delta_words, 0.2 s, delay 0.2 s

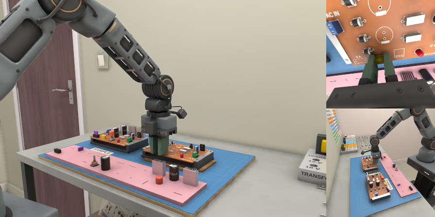R -15 250 736, 0 100 0, 80 0 -59, 17. Base. Camera 306, 0 17 99, 100 1 0

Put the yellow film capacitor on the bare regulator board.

R right 0 tipaway 0 open 15 B500500500
